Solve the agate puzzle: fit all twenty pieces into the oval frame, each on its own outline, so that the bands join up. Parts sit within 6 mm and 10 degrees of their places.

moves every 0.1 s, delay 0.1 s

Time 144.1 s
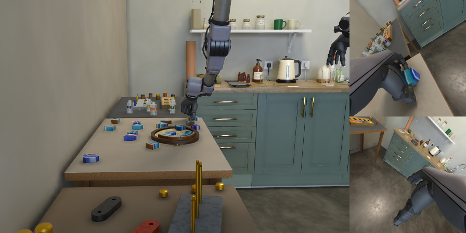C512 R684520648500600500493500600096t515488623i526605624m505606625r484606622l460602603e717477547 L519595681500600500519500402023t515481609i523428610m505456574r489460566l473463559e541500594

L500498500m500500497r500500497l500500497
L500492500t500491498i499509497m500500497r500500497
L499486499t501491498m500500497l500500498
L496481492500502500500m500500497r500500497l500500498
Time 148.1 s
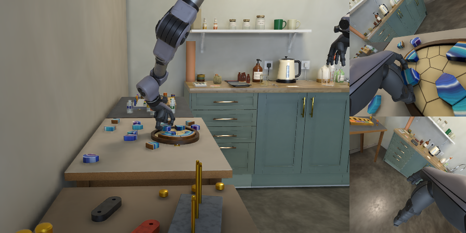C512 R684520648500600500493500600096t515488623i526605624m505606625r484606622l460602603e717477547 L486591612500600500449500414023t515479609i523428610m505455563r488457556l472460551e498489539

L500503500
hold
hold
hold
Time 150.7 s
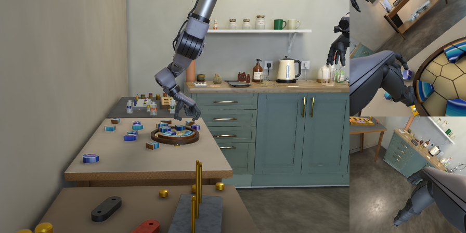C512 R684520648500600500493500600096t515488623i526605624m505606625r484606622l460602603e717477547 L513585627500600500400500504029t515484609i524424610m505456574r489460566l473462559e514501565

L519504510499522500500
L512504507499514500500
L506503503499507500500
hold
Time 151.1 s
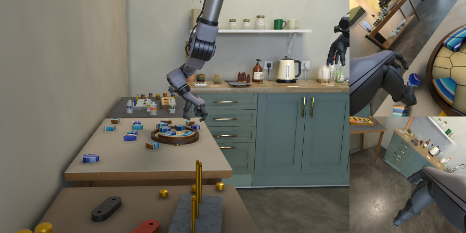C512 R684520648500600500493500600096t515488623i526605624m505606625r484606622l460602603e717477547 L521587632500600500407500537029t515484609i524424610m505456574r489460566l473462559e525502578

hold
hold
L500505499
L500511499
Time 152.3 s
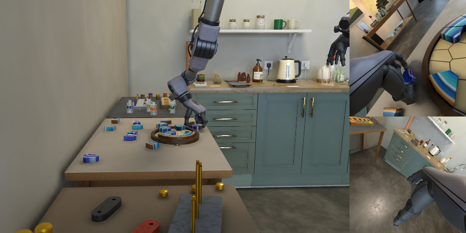C512 R684520648500600500493500600096t515488623i526605624m505606625r484606622l460602603e717477547 L522595632500600500408500538024t515481609i523428610m505456574r489460566l473462559e527501585

L500500500t500500499i500501499
Lt501497499i500504498m500500499r500500499l500500499
Lt501494498i499507497m500500497r500500497l500500497
L500498500t501492498i499508497
L500492500t501492498i499509497m500500497r500500497
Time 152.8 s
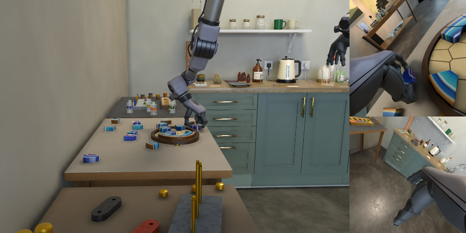C512 R684520648500600500493500600096t515488623i526605624m505606625r484606622l460602603e717477547 L522595631500600500408500538022t515480608i523430609m505456573r489460565l473462558e527501585

L499487499500499500500t501491498m500500497r500500497l500500498
L498482497500493500500m500500497l500500498
L497478495500486500500m500500497r500500497l500500498
L495481491500477500500m500500497r500499497l500499498
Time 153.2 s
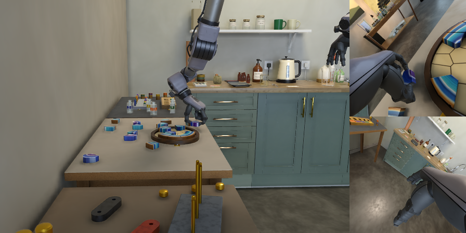C512 R684520648500600500493500600096t515488623i526605624m505606625r484606622l460602603e717477548 L522588631500600500405500531021t514479609i523430609m505456568r489460561l473462555e524503574

L494486488500469500500
L494492485500465500500m500500497r500499498l500499498
L493497485501462499500
L493500485501461499500m500499497r500499498l500499498
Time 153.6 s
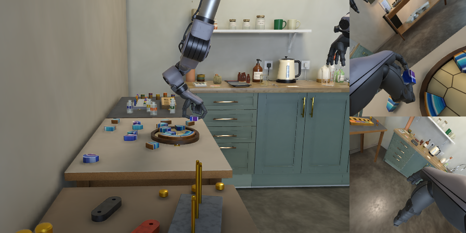C512 R684520648500600500493500600096t515488623i526605624m505606625r484606622l460602603e717477548 L519583626499600500400499492021t514479609i523430609m505456566r488459558l473461553e517502558

L492501485500461500500
L493501485500462500500
L492501485501460500500
L492501484501461500500
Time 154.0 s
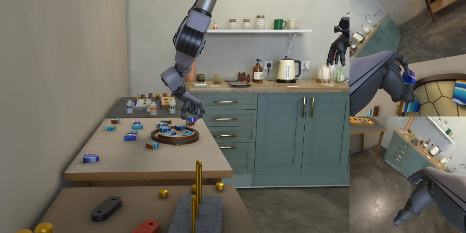C512 R684520648500600500493500600096t515488623i526605624m505606625r484606622l460602603e717477548 L517583620500600499421499439021t514479609i523430609m505455563r488458556l472460551e513497539

L493501485501461501500
L493500485501460501500
L493501485501461501500
L492501485500462501500
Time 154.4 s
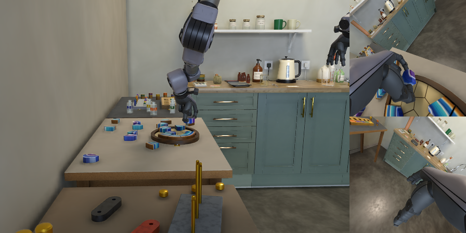C512 R684520648500600500493500600096t515488623i526605624m505606625r484606622l460602603e717477548 L514583613501600499469500405021t514479609i523430609m505455563r488458556l472460551e519493523

L493501485500462501500
L494501486500464501500
L495501486500464501500
L494501487500463501500
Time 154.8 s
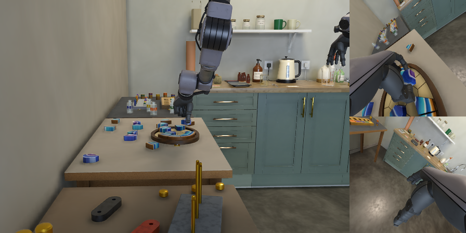C512 R684520648500600500493500600096t515488623i526605624m505606625r484606622l460602603e717477547 L511583607501600499524499403021t514479609i523430609m505455563r488458556l472460551e532493516

L494501486500463501500
L493501486500462501500
L493501485500461501500
L493500486500462501500
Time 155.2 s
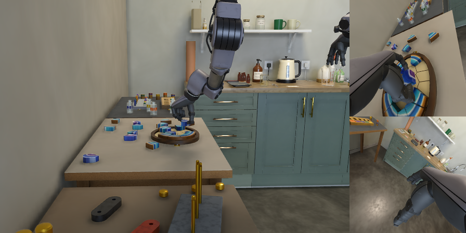C512 R684520648500600500493500600096t515488623i526605624m505606625r484606622l460602603e717477547 L508583600501600500573499431021t514479609i523430609m505455563r488458556l472460551e540493515

L493500486500461501500
L494501486499463500500
L494502487499467500500
L495503490499473500500
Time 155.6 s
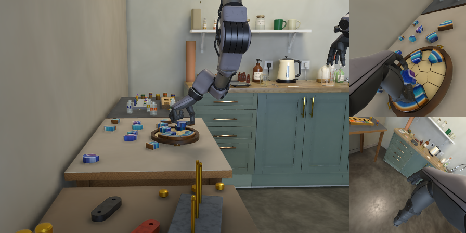C512 R684520648500600500493500600096t515488623i526605624m505606625r484606622l460602603e717477547 L505583594500600500598500482021t514479609i523430609m505455563r488458556l472460551e546495519

L497505493499481500500
L499508497499490500500
L500510499t503491497r500499500l500499500
L500508500
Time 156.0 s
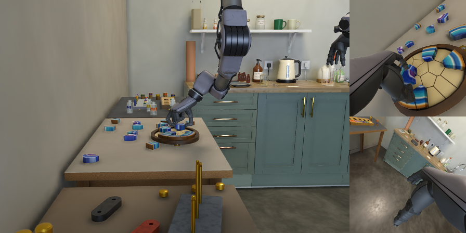C512 R684520648500600500493500600096t515488623i526605624m505606625r484606622l460602603e717477547 L503585591500600500599500511021t514479609i523430609m505455563r488458556l472460551e547498524

hold
hold
hold
L500500501
L501501503500499500500
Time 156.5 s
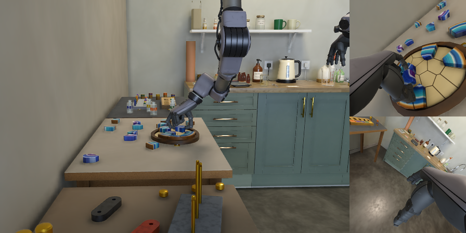C512 R684520648500600500493500600096t515488623i526605624m505606625r484606622l460602603e717477547 L503587591500600500599500512021t515479608i523430609m505455563r488457556l472459551e547498525

L501502503
L501503502500499500500
L500504500
L500504500
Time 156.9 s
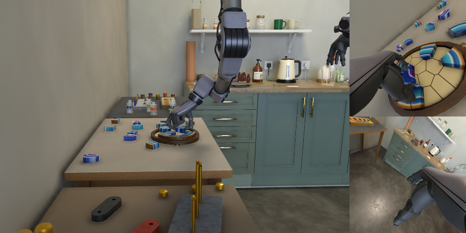C512 R684520648500600500493500600096t515488623i526605624m505606625r484606622l460602603e717477547 L504588592500600500599500513021t515479608i523430609m505455563r488457556l472459551e547499527

L500504500
L500504500
L500503500
hold
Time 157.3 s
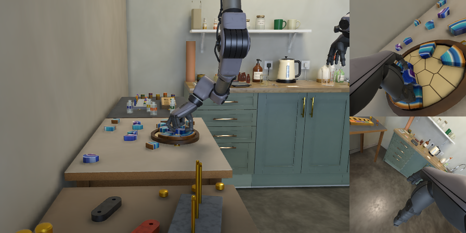C512 R684520648500600500493500600096t515488623i526605624m505606625r484606622l460602603e717477547 L504590592500600500599500513021t515479608i523430609m505455563r488457556l472459551e547500528

hold
L500501499500502500500t501494499i499506499
L500501499500504500500t500499500i500501500
L501501499500503500500t500501500i500499500
hold
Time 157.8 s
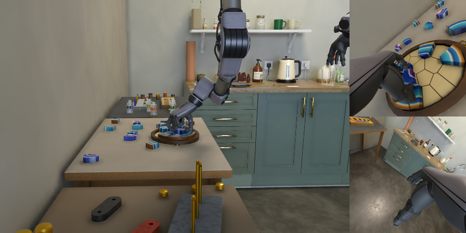C512 R684520648500600500493500600096t515488623i526605624m505606625r484606622l460602603e717477547 L504590592500600500600500510022t515479608i523429610m505455563r488457556l472459551e547499527

L500500500t500501500i500499500
Lt500502500
Lt500505500i500496500
hold
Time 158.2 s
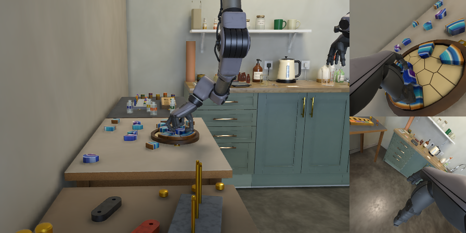C512 R684520648500600500493500600096t515488623i526605624m505606625r484606622l460602603e717477547 L504590592500600500600500509024t515481608i523428610m505455563r488457556l472459551e547499527

Lt500502500i500496500
hold
hold
Li500499500
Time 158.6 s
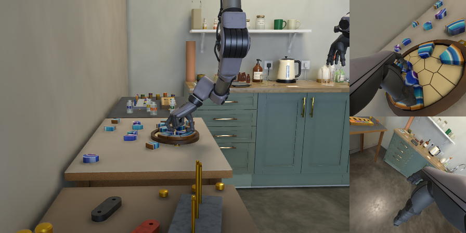C512 R684520648500600500493500600096t515488623i526605624m505606625r484606622l460602603e717477547 L504590592500600500600500509030t515484608i524424609m505455563r488457556l472459551e547499527

L500499500
L500498500
L500497500t500499500m500501504r500501503l500501503
L500496500i500501500m500502507r500502506l500501504
L500496499m500501511r500503510l501503508
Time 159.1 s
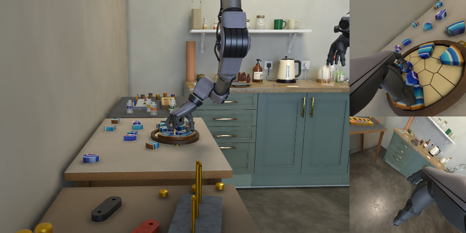C512 R684520648500600500493500600096t515488623i526605624m505606625r484606622l460602603e717477547 L504589592500600500600500509029t515484608i524423609m505455563r488457556l472460552e547499526

Lt500496500i499505500
L500501500t500493500i499508500
Lt500490500i499510500
Lt500489500i499511500
